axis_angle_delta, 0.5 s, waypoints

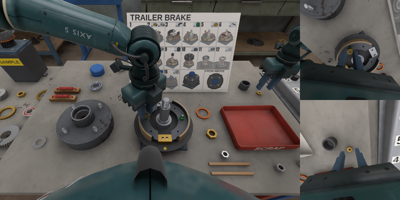R 546 -470 44, -1 1 -100, 0 -100 -1, 33. L 370 13 103, 0 0 -100, 71 -71 0, 19. Base. Camera 108 0 452, 66 0 -75, 0 -100 0

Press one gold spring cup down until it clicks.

right position: -0.1 0.1 -0.4; rotation: -0.27 0.56 0.78 0.3
left position: 0.0 0.0 -0.3; rotation: 0.01 0.99 -0.17 0.7; gripper: 0.9
base: 0.0 0.0 0.0
